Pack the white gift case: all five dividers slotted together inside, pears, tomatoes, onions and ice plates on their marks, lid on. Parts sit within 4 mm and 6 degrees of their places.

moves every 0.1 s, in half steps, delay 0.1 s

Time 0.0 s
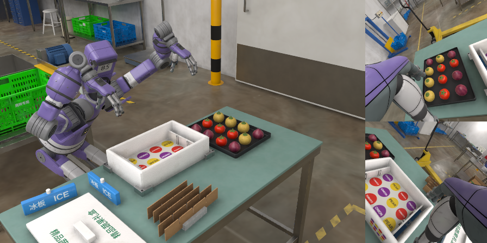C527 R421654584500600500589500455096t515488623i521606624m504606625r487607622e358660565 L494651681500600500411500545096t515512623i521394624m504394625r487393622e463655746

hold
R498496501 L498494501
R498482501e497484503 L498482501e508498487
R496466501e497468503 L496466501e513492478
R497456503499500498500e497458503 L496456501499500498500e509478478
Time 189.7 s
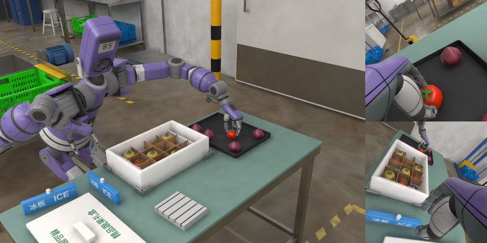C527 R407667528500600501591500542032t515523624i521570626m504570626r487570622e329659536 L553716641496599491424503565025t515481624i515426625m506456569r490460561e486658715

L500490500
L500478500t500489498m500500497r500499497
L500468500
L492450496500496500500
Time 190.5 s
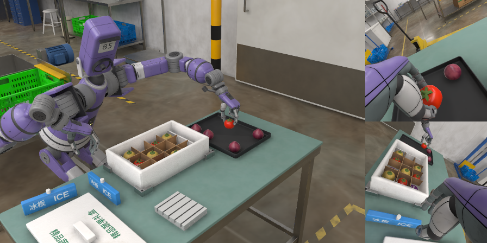C527 R407667528500600501591500542032t515523624i521570626m504570626r487570622e329659536 L547699638497599490420503560025t515480624i515426625m506455563r490458556e485650717

L410462462500470500500
L403476456500468500500
L401484455500466500500
L401488457501466502500e507468461
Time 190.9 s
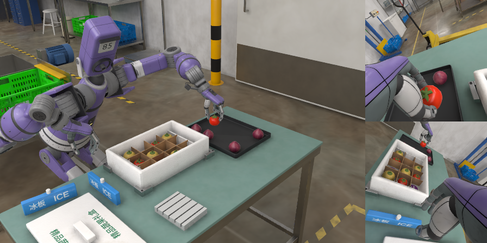C527 R407667528500600501591500542032t515523624i521570626m504570626r487570622e329659536 L528691630500599490409504540025t515480624i515426625m506455563r490457556e483644719

L401488457499468503500e509466448
L401488457499468503500e508464435
L401488457501466502500e508464423
L401492457501466502500e505466409
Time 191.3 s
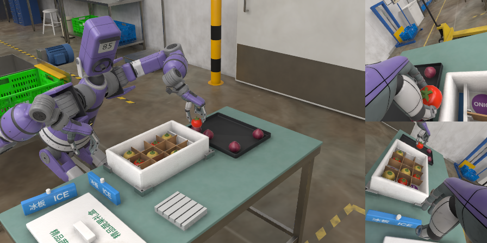C527 R407667528500600501591500542032t515523624i521570626m504570626r487570622e329659536 L507689621502599490402504517025t515480624i515426625m506455563r490457556e485637708

L406500457500468500500e501470404
L421518465500474500500
L447540477501482502500
L472548487499490503500
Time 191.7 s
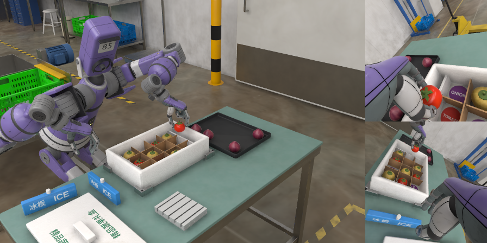C527 R407667528500600501591500542032t515523624i521570626m504570626r487570622e329659535 L488691613505599490400504496025t515480624i515426625m506455563r490457556e485631689

L490542495
L497528499
L500512500
hold
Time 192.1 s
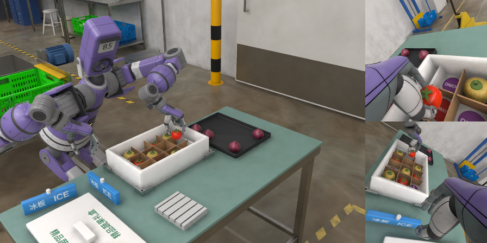C527 R407667528500600501591500542032t515523624i521570626m504570626r487570622e329659536 L486698612504599490400503493025t515480624i515426625m506455563r490457556e487635683

hold
L499512503503500501500
L497528503
L498540501e502514489
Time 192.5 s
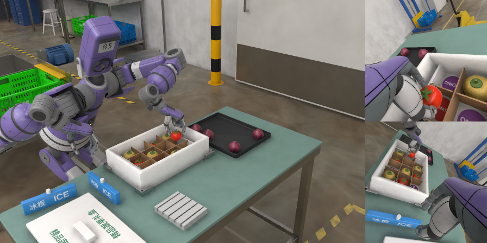C527 R407667528500600501591500542032t515523624i521570626m504570626r487570622e329659536 L486699612504599491400503493025t515480624i515426625m506455563r490457556e487636683

L500544500
L500540500500498500500
L500532500
L500526500
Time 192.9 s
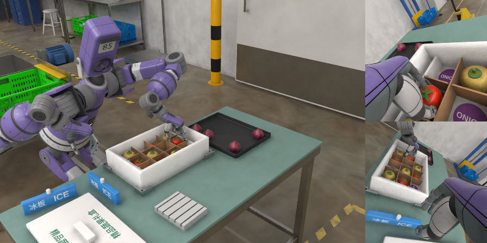C527 R407667528500600501591500542032t515523624i521570626m504570626r487570622e329659535 L485708612504600491400503492025t515480624i515426625m506455563r490457556e488640681

L500520500
L498512501
hold
hold
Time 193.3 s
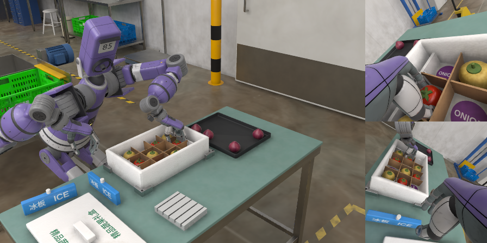C527 R407667528500600501591500542032t515523624i521570626m504570626r487570622e329659535 L486712612503600491400503492024t515479624i515426625m506455563r490457556e488643680

hold
Lt501495499i501506499
Lt500501500i500500501
L498500501i500499500
Lt500502500i500499500
L498494501t500503500i500498499
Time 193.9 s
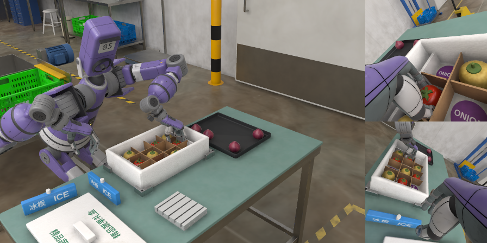C527 R407667528500600501591500542032t515523624i521570626m504570626r487570622e329659535 L486712612503600491400502492025t515480624i515425626m506455563r490457556e488643680

L498486501t500504500
L498474501t500505500i500497500
L498462501t500505500i499497500e496476506
L498448501t500505500e492466507
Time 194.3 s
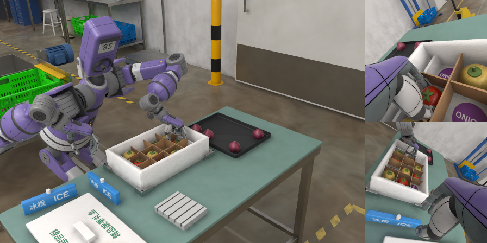C527 R407667528500600501591500542032t515523624i521570626m504570626r487570622e329659535 L486709612503600491400503492027t515480624i515422625m506455563r490457556e488642681

L500432500i500501500e490458514
L500422500i500501500m500501505r500501504e489458517
L500418500m500502507r500501505e486456516
L500430500m500502507r500501505
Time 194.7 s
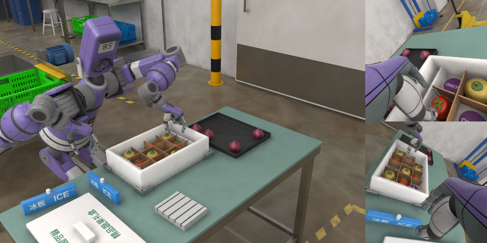C527 R407667528500600501591500542032t515523624i521570626m504570626r487570622e329659536 L485694612504600491400503492031t515485624i515422625m506456566r490458558e486633683

L501442502m500500506r500501506
L502454499m500499504r500501505
L500468500m500499503
L500484500
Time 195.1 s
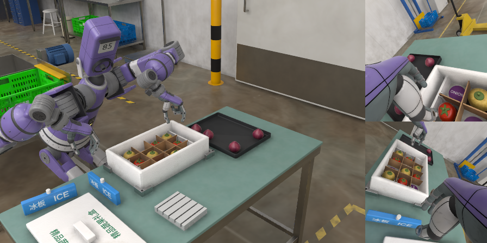C527 R407667528500600501591500542032t515523624i521570626m504570626r487570622e329659535 L485682612503600491400503492031t515485624i515422625m506457573r490460565e484627685

Lr500500501
hold
hold
B499502496
B497507485
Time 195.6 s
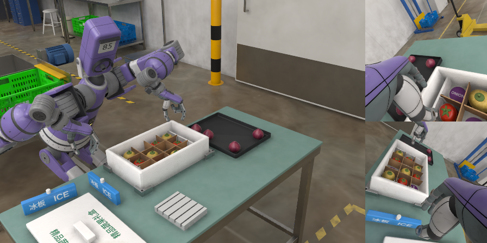C527 R407667528500600501591500542032t515523624i521570626m504570626r487570622e329659535 L485681612504600491400503492031t515485624i515422625m506457574r490460566e483626686

B494515470
B492523456
B491529445
B490532439
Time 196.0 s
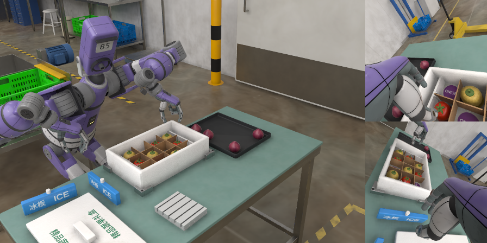C527 R395667533500600501595500533032t515523624i521570626m504570626r487570622e320659545 L481681608503600491400503502031t515485624i515422625m506457574r490460566e486626682

B489532438
B490530441
B491526449
B493519462
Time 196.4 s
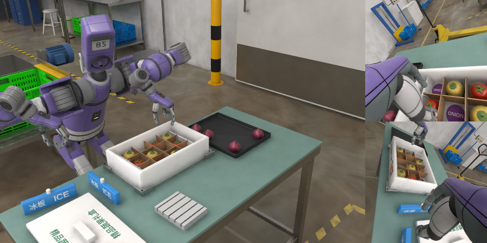C527 R375667545500600500599499515032t515523624i521570626m504570626r487570622e303659571 L473681604501600490402503520031t515485624i515422625m506457574r490460566e492626675

B496511477
hold
hold
hold
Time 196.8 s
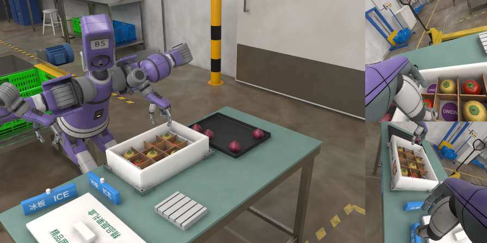C527 R369667549500600500600500509032t515523624i521570626m504570626r487570622e298659582 L471681602500600490404503526031t515485624i515422625m506457574r490460566e494626671

hold
hold
L512504509500508500500t500503500i500496500
L523508517500516500500
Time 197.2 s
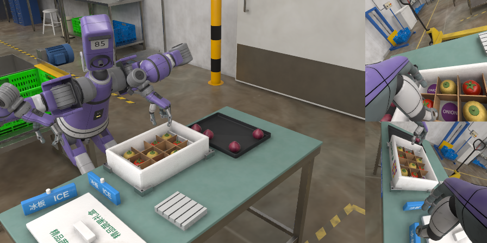C527 R369667549500600500600500509032t515523624i521570626m504570626r487570622e298659582 L471681602500600490403503526031t515485624i515422625m506457574r490460566e493626672

L533512526502524499500
L539516533502530499500
L545518537500534500500
L546518539500536500500
